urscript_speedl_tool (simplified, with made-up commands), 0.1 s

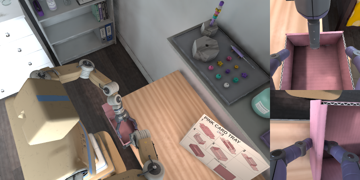R 21 1261 286, -10 98 17, -51 -19 84, 3, tips 0 -10 144, 0 9 144. L -9 1205 335, 37 69 -62, -86 0 -51, 98, tips 0 62 146, 0 -53 146. Base. Camera 2058, 2 88 47, 100 -3 0

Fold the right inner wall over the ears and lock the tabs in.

right: speedl(in_tool([0.000, -0.003, 0.000, 0.00, 0.00, 0.00]), a=5)
right: rq_move(255)
right: set_thumb([0.000, 0.000, 0.000])
right: set_index([0.000, 0.000, 0.000])
left: speedl(in_tool([0.055, 0.002, 0.064, -0.02, 0.15, 0.00]), a=5)
left: rq_move(81)
left: set_thumb([0.000, -0.030, 0.001])
left: set_index([0.000, 0.000, 0.000])
set_base([0.000, 0.000, 0.00])
